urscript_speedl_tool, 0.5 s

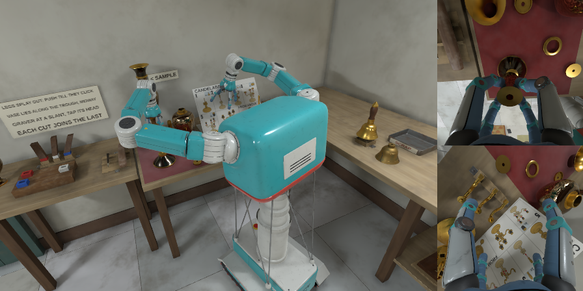R -13 485 1241, -31 94 14, -35 -25 90, 126, tips 0 -73 123, 72 0 123, 0 72 123, -72 0 123. L -366 538 1078, -5 100 7, 47 -3 88, 27, tips 0 20 121, 21 0 121, 0 -21 122, -20 0 121. Base. Camera 735, -5 53 85, 100 9 0

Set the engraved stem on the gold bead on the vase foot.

speedl(in_tool([0.000, 0.000, 0.000, 0.00, 0.00, 0.00]), a=5) # right
rq_move(0) # right
set_thumb([0.000, 0.000, 0.000]) # right
set_index([0.000, 0.000, 0.000]) # right
set_middle([0.000, 0.000, 0.000]) # right
set_ring([0.000, 0.000, 0.000]) # right
speedl(in_tool([-0.034, -0.028, 0.000, 0.05, -0.11, 0.00]), a=5) # left
rq_move(229) # left
set_thumb([0.000, 0.000, 0.000]) # left
set_index([0.000, 0.000, 0.000]) # left
set_middle([0.000, 0.000, 0.000]) # left
set_ring([0.000, 0.000, 0.000]) # left
set_base([0.000, 0.000, 0.000])
